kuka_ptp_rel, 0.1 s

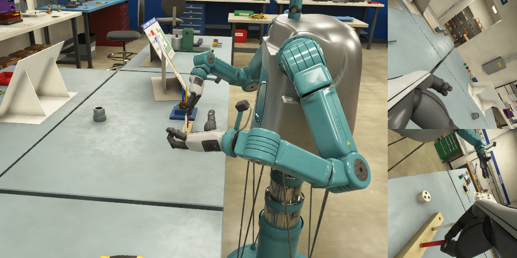R joints 20 35 -24 126 66 -74 -55, 388 -112 98, 37 15 -92, -9 99 13, 0, tips 15 35 125, 16 53 126, 6 43 69. L joints -24 24 53 127 105 -68 57, 332 354 249, 36 -93 5, -87 -32 38, 96, tips 15 12 123, 21 -106 124, 4 -106 125. Torso joints 362. Base. Camera 251 1213 619, 8 -91 -41, -100 -10 2

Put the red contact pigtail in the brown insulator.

R: PTP_REL {A1 0.63, A2 0.07, A3 0.13, A4 0.44, A5 0.31, A6 -0.58, A7 0.74}
R: SET_middle({middle_x 0.0, middle_y 0.1, middle_z -1.7})
